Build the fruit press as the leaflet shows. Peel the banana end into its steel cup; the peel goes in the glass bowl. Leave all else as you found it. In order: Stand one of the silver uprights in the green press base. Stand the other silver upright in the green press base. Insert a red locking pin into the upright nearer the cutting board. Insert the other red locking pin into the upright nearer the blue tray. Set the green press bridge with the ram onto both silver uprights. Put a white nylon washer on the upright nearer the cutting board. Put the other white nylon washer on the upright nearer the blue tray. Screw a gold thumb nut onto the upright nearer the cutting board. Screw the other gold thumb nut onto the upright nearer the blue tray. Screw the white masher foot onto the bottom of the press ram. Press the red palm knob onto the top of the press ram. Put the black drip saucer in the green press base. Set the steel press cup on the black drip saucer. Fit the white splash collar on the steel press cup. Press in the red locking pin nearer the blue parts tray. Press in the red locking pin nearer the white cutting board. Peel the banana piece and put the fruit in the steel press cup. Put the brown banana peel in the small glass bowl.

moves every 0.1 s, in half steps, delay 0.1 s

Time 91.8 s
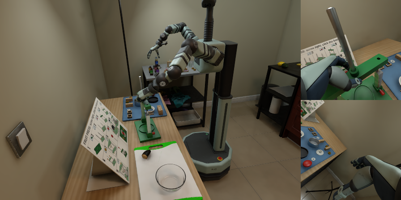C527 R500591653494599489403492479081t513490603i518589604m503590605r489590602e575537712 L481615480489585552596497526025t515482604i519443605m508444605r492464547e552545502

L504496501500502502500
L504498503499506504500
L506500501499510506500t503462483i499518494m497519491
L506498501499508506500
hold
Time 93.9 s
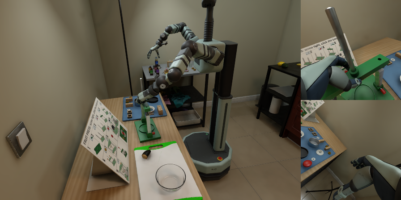C527 R500591653494599489403492479081t513490603i518589604m503590605r489590602e575537712 L481618480489585551597498524025t514482604i521443605m508444605r492464547e551548501

L504500503
hold
L502496502
hold
hold
L504498501
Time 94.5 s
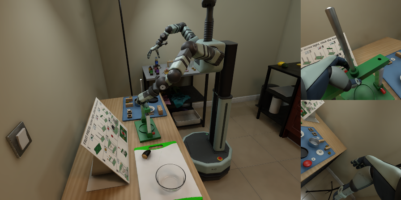C527 R500591653494599489403492479081t513490603i518589604m503590605r489590602e575537712 L481619480489585551597498524025t514482604i521443605m508444605r492464547e551548501

L504502503
L504506503
L504506503
L504508501500500502500
L504506503
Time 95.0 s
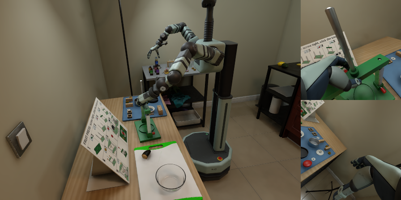C527 R500591653494599489403492479081t513490603i518589604m503590605r489590602e575537712 L481622480488585551597499525025t514482604i521443605m508444605r492464547e551550501

L504508503
L502506502
L504506503
L504506503
L504506503
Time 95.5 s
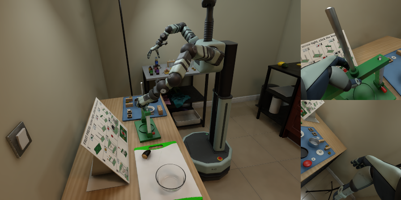C527 R500591653494599489403492479081t513490603i518589604m503590605r489590602e575537712 L481625480488585551597499525025t514482604i521443605m508444605r492464547e550552501

L502506502
L504506503
hold
L502496500
L502496500
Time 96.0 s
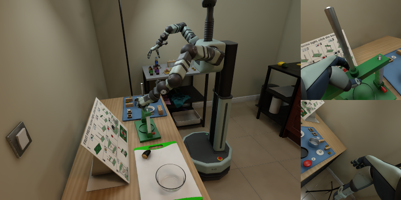C527 R500591653494599489403491479081t513490603i518589604m503590605r489590602e575537712 L481625480488585551597499524025t514482604i521443605m508444605r492464547e550552500

hold
hold
hold
hold
hold
